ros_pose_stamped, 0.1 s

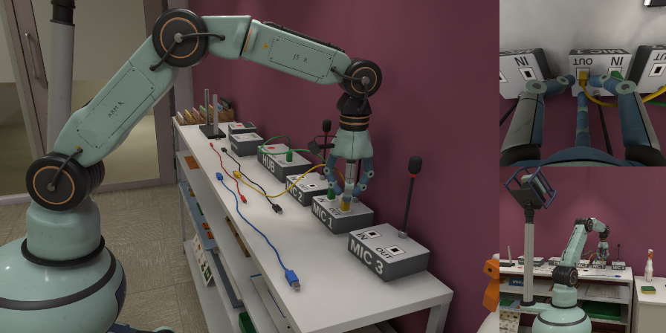R 544 -160 92, 2 1 -100, 52 86 2, 25, tips 0 -22 146, 17 10 146, -17 9 146. Base. Camera 113 -781 424, 29 89 -35, 95 -31 0
pose: {position: {x: 0.5439, y: -0.1600, z: 0.0924}, orientation: {x: 0.268, y: 0.963, z: 0.009, w: 0.006}}
gripper: {position: 0.0245}
thumb: {thumb_x: 0.0000, thumb_y: -0.0217, thumb_z: 0.1461}
index: {index_x: 0.0172, index_y: 0.0098, index_z: 0.1457}
middle: {middle_x: -0.0169, middle_y: 0.0095, middle_z: 0.1456}
base: {forward: 0.0000, left: 0.0000, turn_left: 0.000}

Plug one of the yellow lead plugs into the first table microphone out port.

pose: {position: {x: 0.5434, y: -0.1598, z: 0.0960}, orientation: {x: 0.268, y: 0.963, z: 0.013, w: 0.022}}
gripper: {position: 0.0344}
thumb: {thumb_x: 0.0000, thumb_y: -0.0248, thumb_z: 0.1467}
index: {index_x: 0.0219, index_y: 0.0122, index_z: 0.1461}
middle: {middle_x: -0.0213, middle_y: 0.0128, middle_z: 0.1461}
base: {forward: -0.0002, left: 0.0000, turn_left: 0.000}
